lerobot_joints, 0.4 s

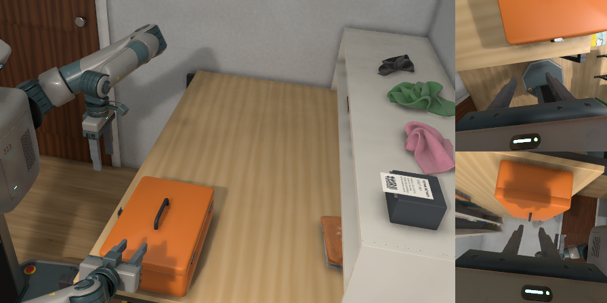R joints 90 77 -91 109 -27 55 -75, 531 -265 212, 10 92 -37, -99 11 0, 42. L joints 115 28 -84 137 117 -85 103, 348 83 218, 0 -1 -100, -10 -99 1, 80. Torso joints 585. Base. Camera 774 -1033 1068, -3 82 -57, 99 8 6
{"right_j1.pos": 89.6, "right_j2.pos": 77.1, "right_j3.pos": -91.0, "right_j4.pos": 108.6, "right_j5.pos": -26.6, "right_j6.pos": 54.7, "right_j7.pos": -75.4, "right_grip.pos": 33, "left_j1.pos": 114.7, "left_j2.pos": 28.4, "left_j3.pos": -84.2, "left_j4.pos": 137.1, "left_j5.pos": 117.2, "left_j6.pos": -85.5, "left_j7.pos": 103.0, "left_grip.pos": 62, "t1.pos": 585.0, "forward.pos": 0.0, "left.pos": 0.0, "turn_left.pos": 0.0}

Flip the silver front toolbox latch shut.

{"right_j1.pos": 91.6, "right_j2.pos": 79.3, "right_j3.pos": -89.5, "right_j4.pos": 105.9, "right_j5.pos": -29.0, "right_j6.pos": 61.5, "right_j7.pos": -73.1, "right_grip.pos": 33, "left_j1.pos": 115.8, "left_j2.pos": 32.6, "left_j3.pos": -82.9, "left_j4.pos": 137.7, "left_j5.pos": 119.9, "left_j6.pos": -87.7, "left_j7.pos": 100.0, "left_grip.pos": 62, "t1.pos": 585.0, "forward.pos": 0.1, "left.pos": -0.1, "turn_left.pos": 0.0}
